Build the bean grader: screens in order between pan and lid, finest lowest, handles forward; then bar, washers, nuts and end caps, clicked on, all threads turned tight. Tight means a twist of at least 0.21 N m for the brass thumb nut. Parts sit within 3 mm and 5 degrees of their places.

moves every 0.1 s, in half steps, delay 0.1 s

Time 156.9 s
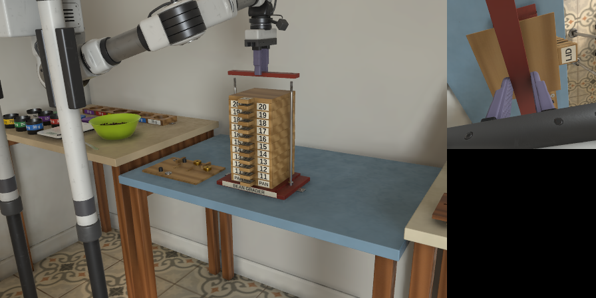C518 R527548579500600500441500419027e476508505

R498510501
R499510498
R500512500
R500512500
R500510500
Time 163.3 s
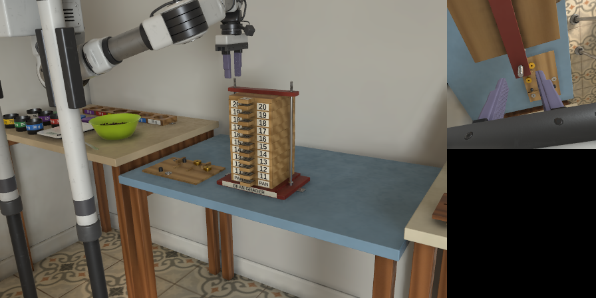C518 R501553598501600500437501422041e478508511

R432578552e515526535
R435580551501502502500e516532539
R437582550501502502500e515530543
R439584549500502500500
R438584547
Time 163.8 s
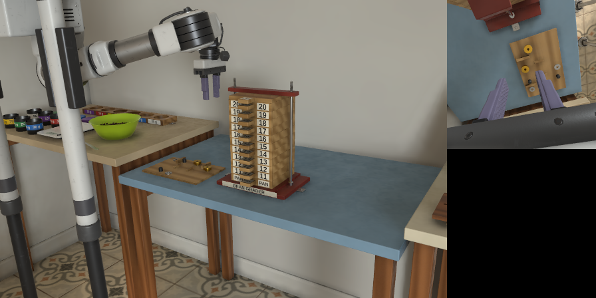C518 R483574612500600500435500424041e482515522

R440586547
R442586546502502499500e509540554
R442588546e506538557
R440586547e503542563
R442586546e499546568
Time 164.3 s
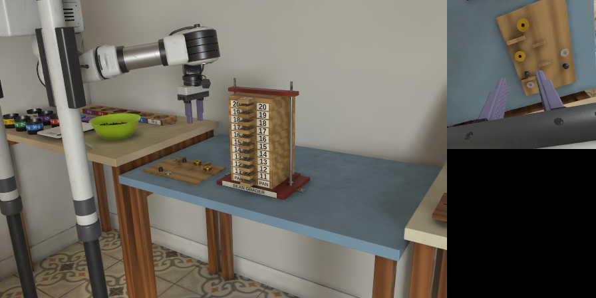C518 R468598624500600500434500425041e484526537

R444588545500502500500
R443590544
R447584542e489550559
R453578536e486546556
R470564523e489534536
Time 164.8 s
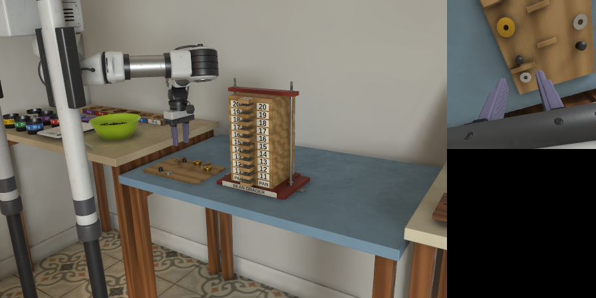C518 R453620636500600500433500426041e482539554

R483546512
R496522506
hold
hold
hold
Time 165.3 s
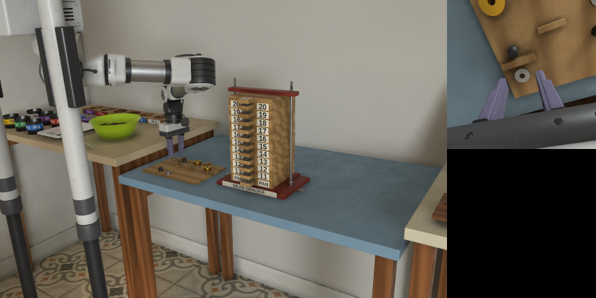C518 R450629638500600500433500426041e481543557

hold
R500500500
R498504501
R498510501
R498512501
R498512501
R498510501
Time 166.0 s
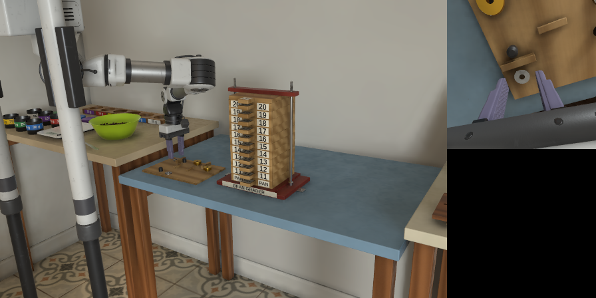C518 R450630639500600500433500426041e481544557

R498512501
R500512500
R500512500
R500512500
R500512500
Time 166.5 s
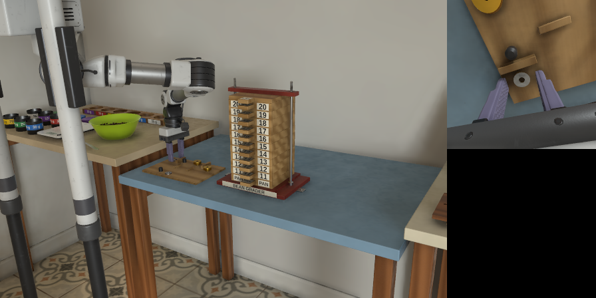C518 R450634639500600500433500426041e480546558

R500500500
hold
hold
hold
hold
hold
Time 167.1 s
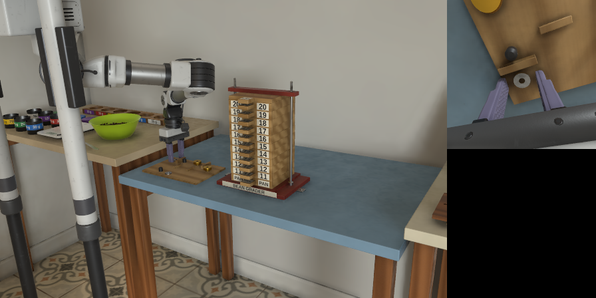C518 R450634639500600500433500426041e480546558

hold
R500500500500500500460
hold
hold
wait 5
R500480500
